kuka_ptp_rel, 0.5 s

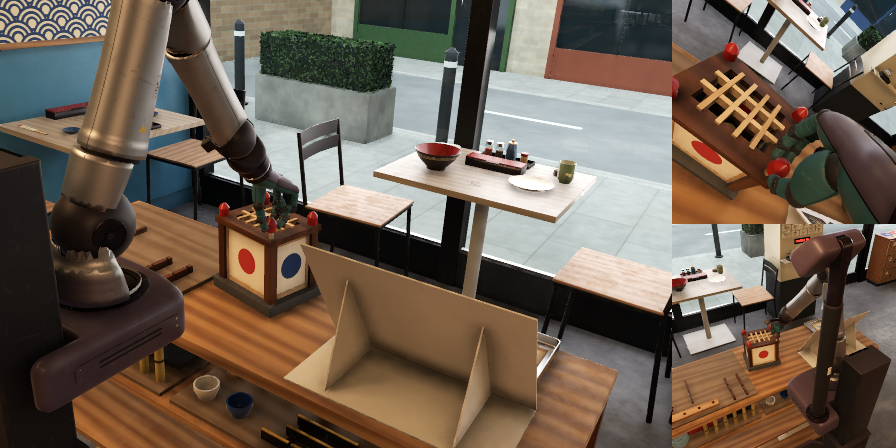R joints 14 19 21 124 -84 11 87, 499 30 1055, 0 0 -100, 100 -7 0, 17, tips 16 29 125, 24 61 126, 7 62 126, -10 41 64, -21 39 59. Torso joints 788. Base. Camera -459 -744 1580, 77 50 -39, 56 -83 5

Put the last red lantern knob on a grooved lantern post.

PTP_REL {A1 -0.49, A2 1.54, A3 -0.38, A4 0.39, A5 -9.90, A6 0.42, A7 9.84}
GRIP(34.5)
SET_thumb({thumb_x -0.4, thumb_y -11.5, thumb_z 0.4})
SET_index({index_x 0.3, index_y 13.4, index_z 0.6})
SET_middle({middle_x 0.0, middle_y 11.6, middle_z 0.1})
